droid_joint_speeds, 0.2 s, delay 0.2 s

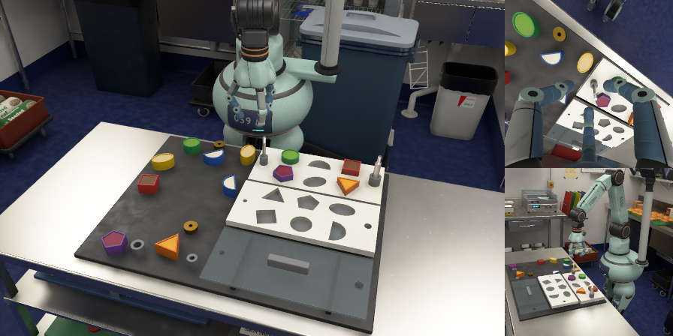R joints -15 8 122 -2 46 -77, 366 98 155, 0 0 -100, -7 100 0, 51, tips 0 -33 147, 29 17 147, -29 17 146. Torso joints 314. Base. Camera 1255 361 711, -76 -23 -61, -29 96 0

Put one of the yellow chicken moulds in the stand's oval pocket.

[0.05, 0.32, 0.17, -0.01, -0.50, -0.03, 0.64, 0.000, 0.000, 0.000, 0.000, 0.000, 0.000, 0.000, 0.000, 0.000, 0.000, 0.000, 0.000, 0.00]
